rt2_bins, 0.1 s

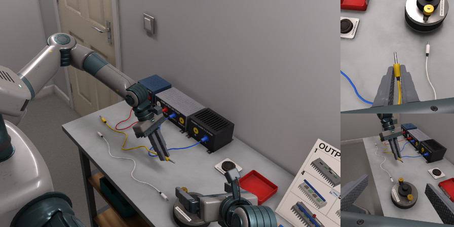R 451 -281 291, 32 78 -53, 89 -44 -10, 128. L 591 50 93, 14 -47 -87, -96 -29 0, 13. Base. Camera -30 -678 974, 54 61 -58, 77 -64 3

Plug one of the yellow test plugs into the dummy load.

0 128 128 128 128 128 128 0 134 131 133 128 128 143 254 128 128 128
